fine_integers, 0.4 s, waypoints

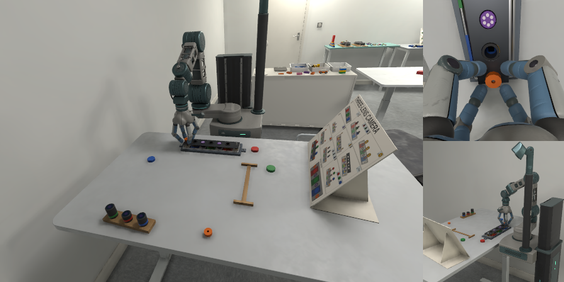R 329 -177 53, 0 0 -100, 65 -76 0, 37, tips 0 -28 157, 28 0 158, 0 28 157, -28 0 157. Base. Camera 1165 189 568, -82 -23 -52, -23 97 -7
32932,-17735,5252,-29457,-10803,26,3669,0,-2772,15731,2820,0,15788,0,2797,15744,-2823,0,15744,0,0,0

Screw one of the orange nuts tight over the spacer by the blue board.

32982,-17730,5245,-22180,-22309,91,3711,0,-2856,15723,2806,0,15792,0,2783,15748,-2781,0,15730,0,0,0
